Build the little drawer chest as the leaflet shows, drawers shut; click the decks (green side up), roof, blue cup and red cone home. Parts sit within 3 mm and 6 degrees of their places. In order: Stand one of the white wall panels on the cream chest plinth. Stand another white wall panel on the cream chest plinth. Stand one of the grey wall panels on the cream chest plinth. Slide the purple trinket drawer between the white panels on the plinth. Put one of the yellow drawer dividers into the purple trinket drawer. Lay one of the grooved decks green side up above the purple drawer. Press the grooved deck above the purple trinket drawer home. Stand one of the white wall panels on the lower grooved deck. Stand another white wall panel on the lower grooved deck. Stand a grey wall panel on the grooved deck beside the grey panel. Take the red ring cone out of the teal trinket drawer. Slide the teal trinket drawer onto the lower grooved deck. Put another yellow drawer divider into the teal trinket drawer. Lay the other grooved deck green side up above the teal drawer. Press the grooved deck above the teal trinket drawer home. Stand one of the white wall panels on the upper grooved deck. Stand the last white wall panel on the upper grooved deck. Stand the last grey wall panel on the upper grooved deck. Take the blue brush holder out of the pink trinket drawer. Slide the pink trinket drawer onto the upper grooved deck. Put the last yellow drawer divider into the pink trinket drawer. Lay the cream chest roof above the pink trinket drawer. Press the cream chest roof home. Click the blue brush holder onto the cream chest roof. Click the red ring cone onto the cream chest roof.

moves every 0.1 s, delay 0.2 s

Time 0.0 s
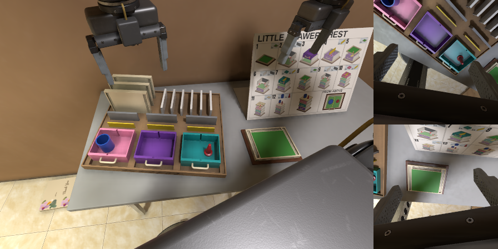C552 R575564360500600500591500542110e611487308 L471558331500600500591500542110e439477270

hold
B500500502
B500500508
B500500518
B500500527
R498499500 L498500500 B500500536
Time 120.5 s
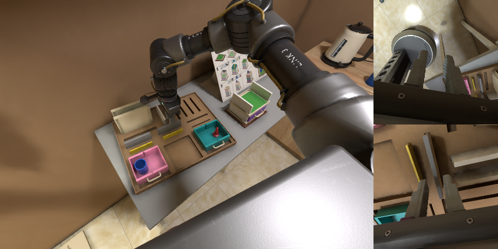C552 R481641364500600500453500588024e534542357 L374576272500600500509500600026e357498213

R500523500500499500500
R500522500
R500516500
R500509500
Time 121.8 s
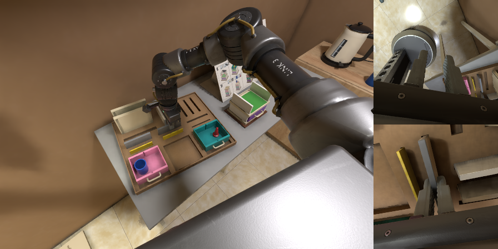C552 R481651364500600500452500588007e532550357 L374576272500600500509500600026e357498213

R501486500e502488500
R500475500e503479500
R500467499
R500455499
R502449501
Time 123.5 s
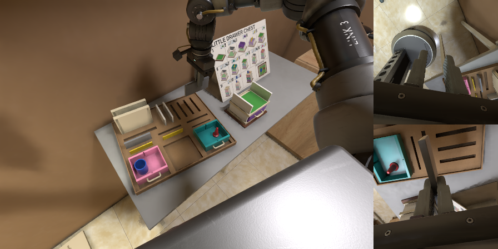C552 R515610390500600499447501585007e563521354 L374576272500600500509500600026e357498213

R549494532500498500500
R551499527500497499500
R553505518
R555512510501498500500
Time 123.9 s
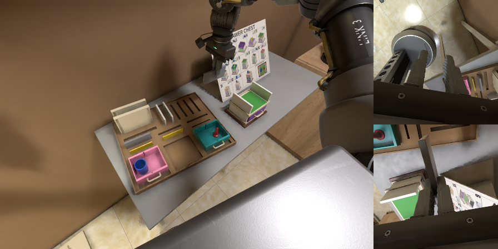C552 R531607402499600500445500583007e567521354 L374576272500600500509500600026e357498213

R555517502501498500500
R552521498500497500500
R543526496
R534531496e526524497
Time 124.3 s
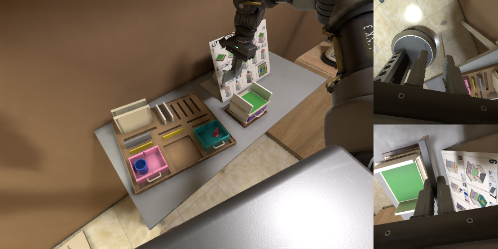C552 R555612407500600500442500581007e582526352 L374576272500600500509500600026e357498213

R519534498500499499500e516527500
R509535499e509529502
R501529500
R500520500
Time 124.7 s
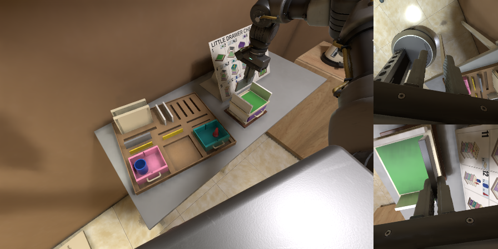C552 R567624406500600500440500580007e588536352 L374576272500600500509500600026e357498213

R499510500
hold
hold
hold
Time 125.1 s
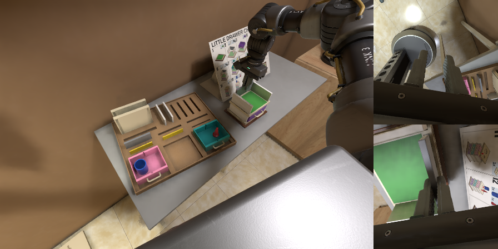C552 R567631406500600500440501580007e588539352 L374576272500600500509500600026e357498213

hold
R500500500500500501500
R500502500
R500504500
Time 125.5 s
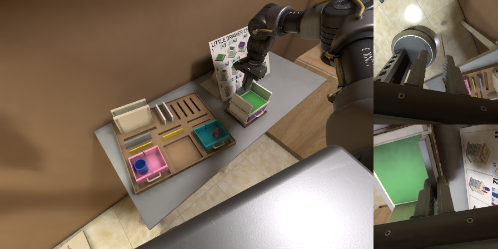C552 R567631406500600500440500580007e588539352 L374576272500600500509500600026e357498213

R500506500
R500505500
R500505500
R500504500
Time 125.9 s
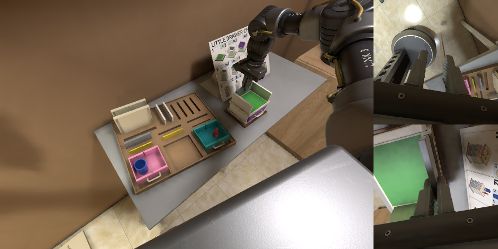C552 R567633406499600500440500580007e588540353 L374576272500600500509500600026e357498213

hold
R500500500
hold
hold
hold
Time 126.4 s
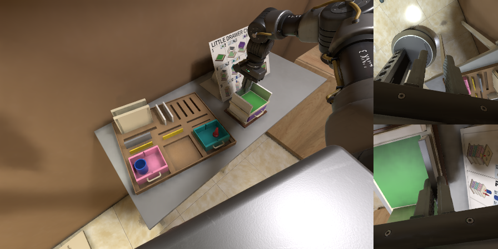C552 R567634406499600500440500580007e588541353 L374576272500600500509500600026e357498213

hold
hold
R500500500500500500512
hold
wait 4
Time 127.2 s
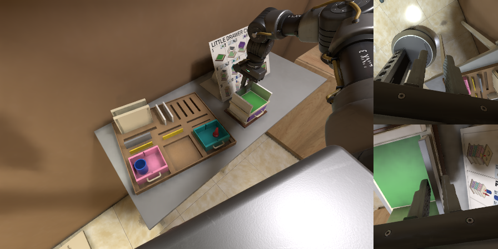C552 R567634406500600500440500580019e588541353 L374576272500600500509500600026e357498213

R500493500
R500486500
R500477500
R499472498500500500517
R494472491
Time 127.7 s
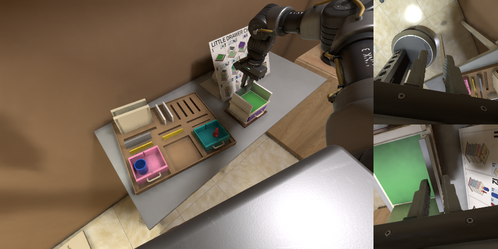C552 R567631406500600500440500580019e589540352 L374576272500600500509500600026e357498213

R488478482500502500500
R479483471500503500500
R472487463500503500500
R467490456500504500500
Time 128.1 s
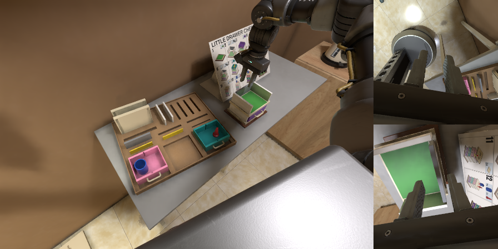C552 R562620400500600500442499581036e593533350 L374576272500600500509500600026e357498213

R465495452499504500500e506494496
R464502452499504500500e501497499
R465511453499504500500e495502503
R466521455499504500500e490509507
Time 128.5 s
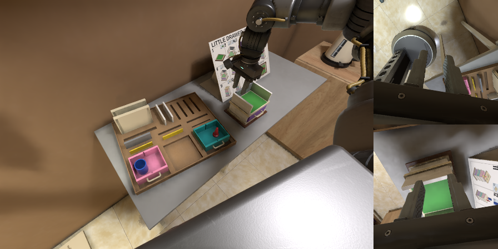C552 R549618382500600501446499584036e596531348 L374576272500600500509500600026e357498213

R468526457499504500500e486510509
R471528460499504500500
R474527465499504501500
R480527473
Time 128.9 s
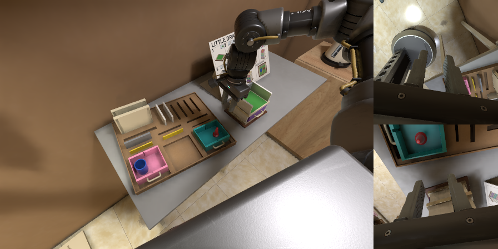C552 R538625367500600501450499587036e593534350 L374576272500600500509500600026e357498213

R487527482
R494523491500501500500
R499518498
R501510500500500500500
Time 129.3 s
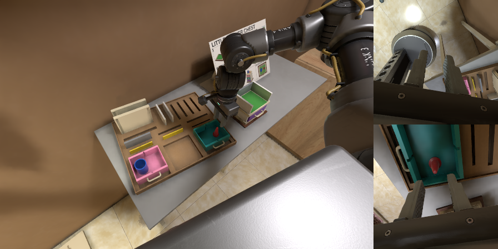C552 R531637357500600500453500588036e585541354 L374576272500600500509500600026e357498213

hold
hold
R500505500
R499511500
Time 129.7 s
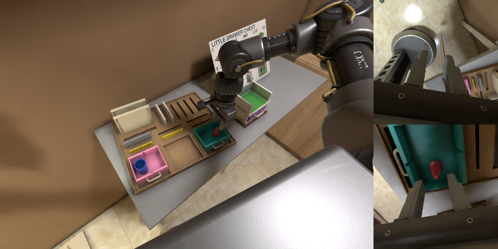C552 R531639357500600500453500588036e585543354 L374576272500600500509500600026e357498213

R500519500499499500500
R500523501
R500525500e494515502
R500524500e494513502
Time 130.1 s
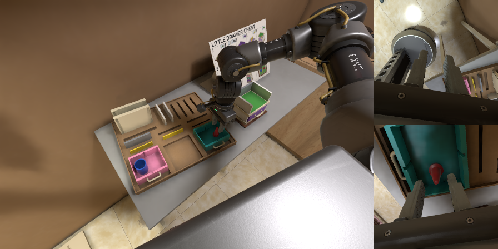C552 R531645357500600500452500588036e584546355 L374576272500600500509500600026e357498213

R500520500e496512501
R501516500e496509501
R500509500e500505500
hold
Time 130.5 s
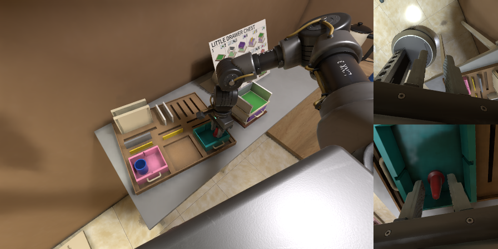C552 R531654357500600499452501588036e582552355 L374576272500600500509500600026e357498213

hold
R500499500500500500473
hold
hold
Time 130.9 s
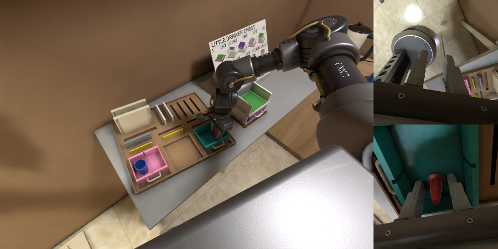C552 R531656357500600499452500588036e582553356 L374576272500600500509500600026e357498213

hold
R500500500
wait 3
R500495500
R500489500
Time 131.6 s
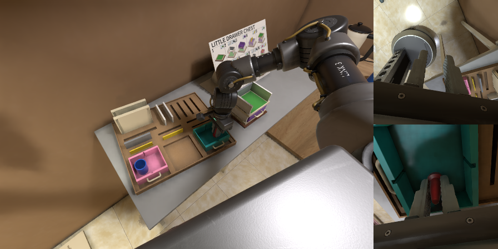C552 R531656358500600499452500588016e582553356 L374576272500600500509500600026e357498213

R500481500
R500476499
R500471500
R499472499
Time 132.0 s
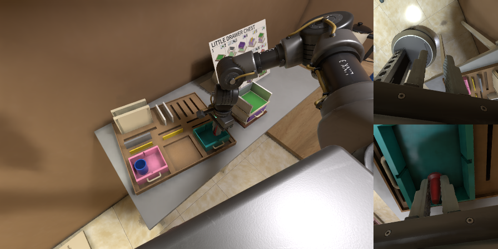C552 R531651357500600500452500588016e583551355 L374576272500600500509500600026e357498213

R491478495
R480485490
R468493484e466494508
R459497481e456496509
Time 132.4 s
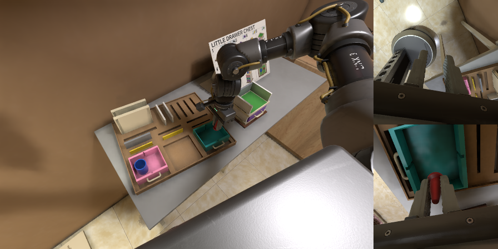C552 R527640356500600500452500588016e581544355 L374576272500600500509500600026e357498213

R453500477e449497509
R451500476500501500500e448502507
R451500476e445501504
R454501477
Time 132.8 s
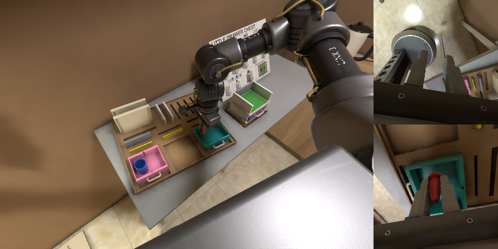C552 R513639349500600500452501588016e568542358 L374576272500600500509500600026e358498213

R460507480
R469516484
R481525491
R492530496
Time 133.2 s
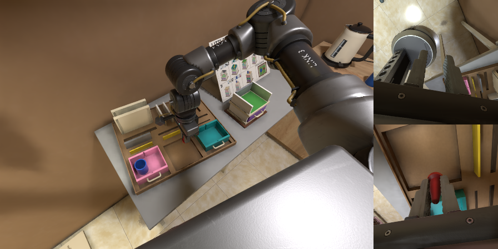C552 R494642340501600500453501588016e545546359 L374576272500600500509500600026e357498213

R500526500
R501518501501500501500
R501509500
hold
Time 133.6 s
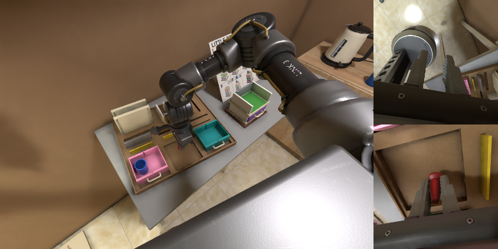C552 R492652339500600499453501588016e541553358 L374576272500600500509500600026e357498213

R500500500
hold
hold
hold
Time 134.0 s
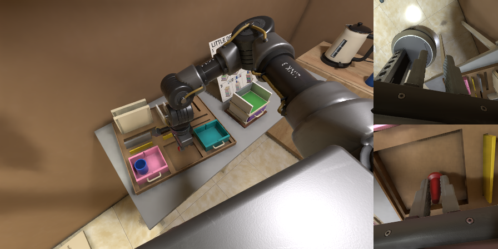C552 R492653339500600500453500588016e542555359 L374576272500600500509500600026e357498213

R500502500
R500504500
R501505500
R501505500499500500500
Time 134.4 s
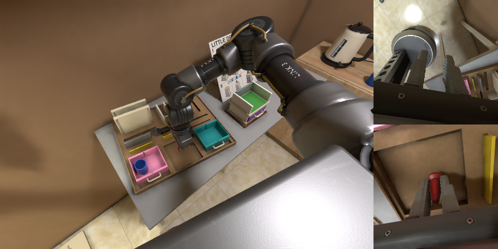C552 R492654339500600500453500588016e541555359 L374576272500600500509500600026e357498213

R501505500
R500505500
R500504500
R500503500
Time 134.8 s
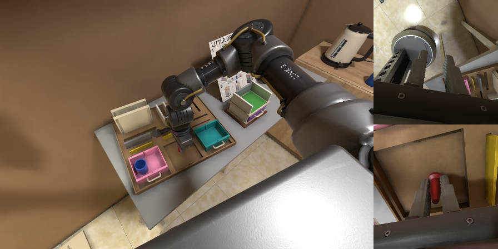C552 R492656339500600499453501588016e542556358 L374576272500600500509500600026e357498213

R500502500
R500500500
hold
hold
hold
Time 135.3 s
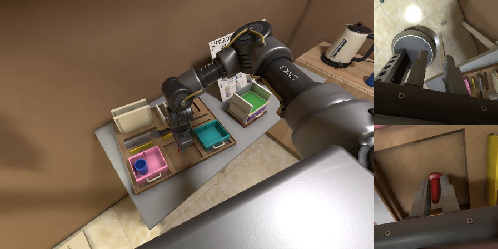C552 R492657339500600499453501588016e542557358 L374576272500600500509500600026e357498213

hold
hold
R500500500500500500516
hold
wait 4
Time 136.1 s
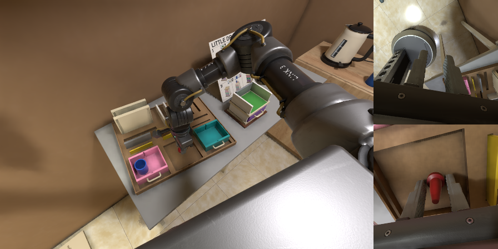C552 R492657339500600499453501588032e541557358 L374576272500600500509500600026e357498213

R500494500
R500488500
R500480500
R501474500
R500469500
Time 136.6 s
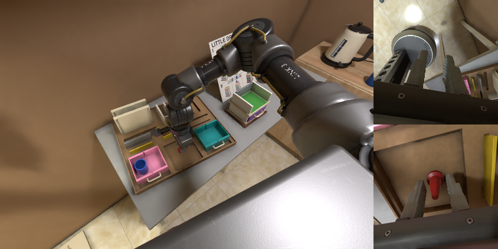C552 R492654339500600499453501588032e542556358 L374576272500600500509500600026e357498213

R502470500500500499492
R511476501
R522483503
R536490505500500500500
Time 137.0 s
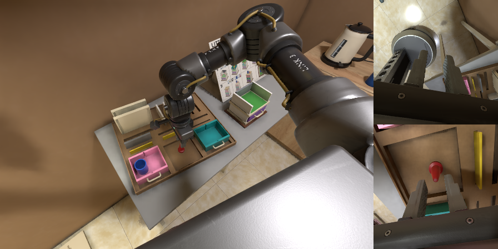C552 R493641339500600500453501588024e544546359 L374576272500600500509500600026e357498213

R546493507e546492500
R553496507e554493498
R554495507e558494495
R552496506500500500500e555497491
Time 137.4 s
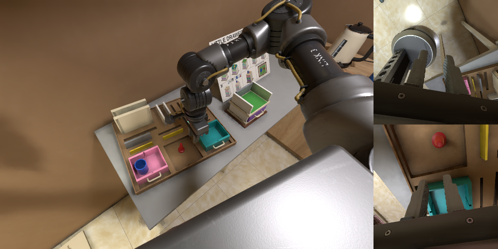C552 R507638341500600500453500588024e556544359 L374576272500600500509500600026e357498213

R546497506
R533506504
R522513503
R510518501
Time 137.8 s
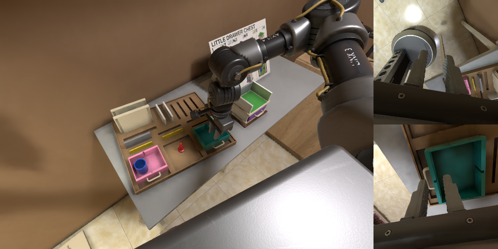C552 R526636344500600500453500588024e578542356 L374576272500600500509500600026e357498213

R503515501
R500509500
hold
hold
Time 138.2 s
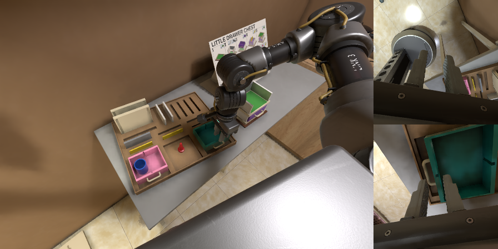C552 R530642344500600500453500588024e583546355 L374576272500600500509500600026e357498213

hold
hold
R500504501
R500509501
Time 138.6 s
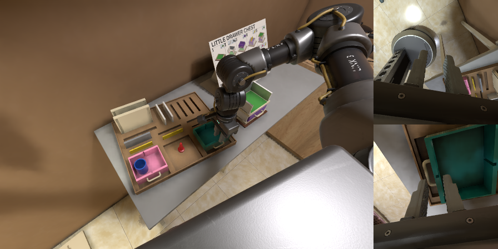C552 R530643344500600500453500588024e583547355 L374576272500600500509500600026e357498213

R500515500
R500518500
R501517500
R501513500
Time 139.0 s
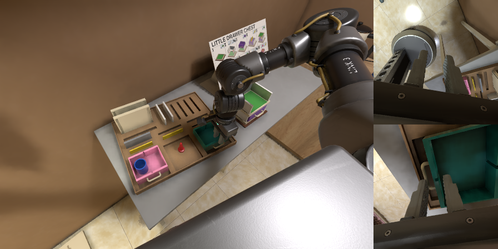C552 R530648344500600500453500588024e583550355 L374576272500600500509500600026e357498213

R500507500
hold
hold
R500500500500500500476
